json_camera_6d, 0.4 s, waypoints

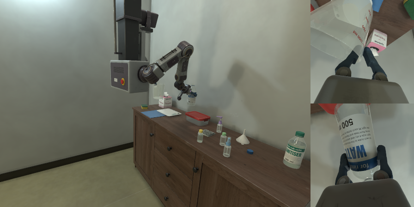R 299 -76 1272, 67 34 66, -63 -21 75, 67. L 1 -191 1570, 43 83 35, -52 -8 85, 2. Base. Camera 1288, 4 -97 -25
{"right": {"position": [0.299, -0.076, 1.272], "rotation": [-0.394, 0.916, -0.073, -0.630, -0.211, 0.748], "gripper": 0.067}, "left": {"position": [0.001, -0.191, 1.570], "rotation": [-0.734, 0.550, -0.398, -0.522, -0.084, 0.849], "gripper": 0.002}, "base": [0.000, 0.000, 0.000]}

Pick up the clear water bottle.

{"right": {"position": [0.301, -0.078, 1.271], "rotation": [-0.392, 0.917, -0.072, -0.630, -0.211, 0.748], "gripper": 0.058}, "left": {"position": [0.002, -0.191, 1.570], "rotation": [-0.733, 0.551, -0.399, -0.522, -0.080, 0.849], "gripper": 0.000}, "base": [-0.018, 0.054, 0.023]}
